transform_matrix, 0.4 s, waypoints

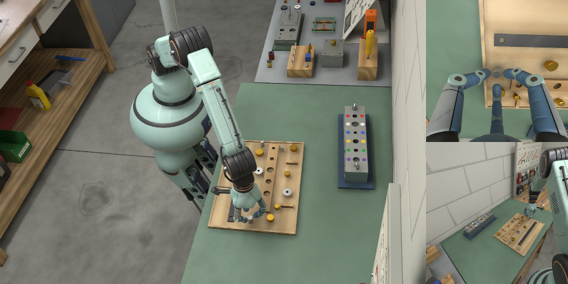R 341 -449 56, -1 1 -100, 44 90 0, 28, tips 0 -22 147, 19 11 147, -19 11 147. Base. Camera 614 -1221 1270, -27 63 -72, 96 23 -16
matrix: -0.898 0.440 -0.011 0.341 0.440 0.898 0.008 -0.449 0.013 0.002 -1.000 0.056; gripper: 0.028; thumb: 0.000 -0.022 0.147; index: 0.019 0.011 0.147; middle: -0.019 0.011 0.147
base: 0.000 0.000 0.000

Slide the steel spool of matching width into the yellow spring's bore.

matrix: -0.898 0.440 -0.011 0.340 0.440 0.898 0.008 -0.450 0.013 0.002 -1.000 0.032; gripper: 0.027
